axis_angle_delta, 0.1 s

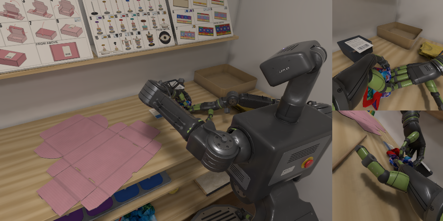R 522 -61 723, 15 20 -97, 59 77 25, 96, tips 120 35 37, 27 143 96, 4 152 104, -17 143 100, -37 116 93. L 590 -4 813, -34 -58 -74, -86 50 0, 54, tips 15 -13 125, 22 -81 125, 7 -82 125, -10 -41 65, -21 -38 58. Base. Camera -291 546 1466, 75 -34 -57, -40 -91 2

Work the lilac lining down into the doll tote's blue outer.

right index: 0.0 0.0 0.0; middle: 0.0 0.0 0.0; ring: 0.0 0.0 0.0; little: 0.0 0.0 0.0
left gripper: 9.6; thumb: 0.1 2.7 -0.2; index: 0.0 -2.7 -0.2; middle: -0.1 -2.6 0.0; ring: 0.0 0.1 0.1; little: 0.0 0.0 0.1
